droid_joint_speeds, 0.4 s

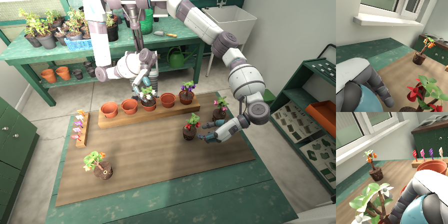R joints 26 8 -60 123 -37 -100 123, 527 123 124, 65 44 -63, 54 -84 -3, 1, tips 20 43 153, 24 73 155, 9 56 78. L joints 63 50 -54 50 128 -77 -29, 733 411 102, -38 -66 -64, -87 49 1, 22, tips 21 -28 153, 22 -87 155, 9 -54 93. Torso joints 559. Base. Camera 1141 252 733, -64 -2 -76, -1 100 -1

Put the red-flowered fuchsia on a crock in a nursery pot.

[0.00, 0.00, 0.00, 0.00, 0.00, 0.00, 0.00, 0.94, 0.000, -0.008, 0.000, -0.003, 0.008, 0.000, 0.000, -0.001, 0.008, 0.00, 0.00, 0.00, 0.00, 0.00, 0.00, 0.00, 0.81, 0.000, 0.000, 0.000, 0.000, 0.000, 0.000, 0.000, 0.000, 0.000, 0.000, 0.000, 0.000, 0.000]
